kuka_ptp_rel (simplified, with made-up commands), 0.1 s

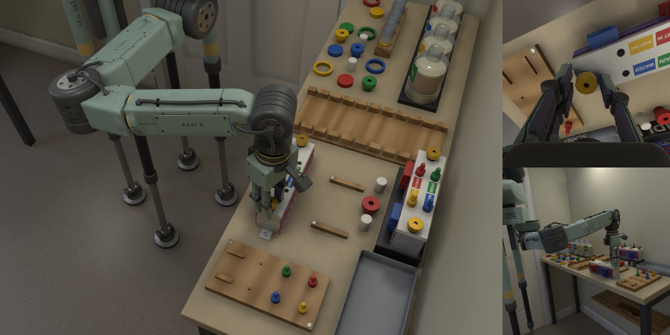R joints 72 93 -79 111 97 -99 -145, 666 -133 96, 0 0 -100, -7 100 0, 35. Torso joints 593. Base. Camera 1058 -512 889, -48 40 -78, 65 76 -1

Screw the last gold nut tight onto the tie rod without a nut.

PTP_REL {A1 0.19, A2 0.98, A3 -0.18, A4 -0.05, A5 0.80, A6 0.55, A7 7.38}
GRIP(0.0)
SET_torso({t1 -2.9})
